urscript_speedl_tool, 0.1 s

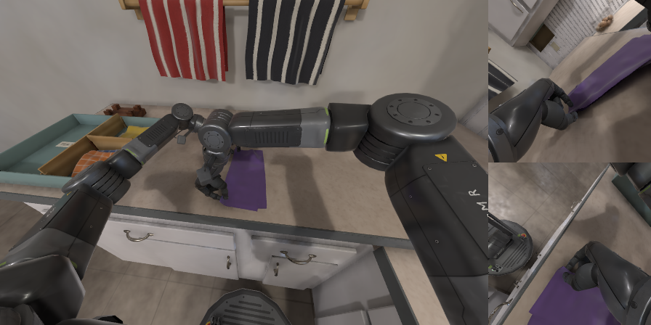R -66 408 278, 42 91 -5, -90 43 12, 0, tips 15 38 123, 16 56 124, 6 44 67, -10 41 61, -21 40 56. L -38 407 493, 44 90 4, -90 43 12, 4, tips 15 -33 124, 16 -60 125, 7 -44 72, -10 -40 65, -21 -39 59. Base. Head 8 42. Camera 431, 0 69 72, 100 0 0

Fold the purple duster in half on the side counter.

speedl(in_tool([0.000, 0.000, 0.000, 0.00, 0.00, 0.00]), a=5) # right
rq_move(240) # right
set_thumb([0.000, 0.000, 0.000]) # right
set_index([0.000, 0.000, 0.000]) # right
set_middle([0.000, 0.000, 0.000]) # right
set_ring([0.000, -0.002, 0.011]) # right
set_little([0.000, 0.000, 0.000]) # right
speedl(in_tool([0.004, 0.002, -0.005, 0.00, 0.00, 0.00]), a=5) # left
rq_move(244) # left
set_thumb([0.000, 0.000, 0.000]) # left
set_index([0.000, 0.000, 0.000]) # left
set_middle([0.000, 0.000, 0.000]) # left
set_ring([0.000, 0.000, 0.000]) # left
set_little([-0.004, 0.005, 0.010]) # left
set_base([0.000, 0.000, 0.00])
set_head([0.00, 0.00])
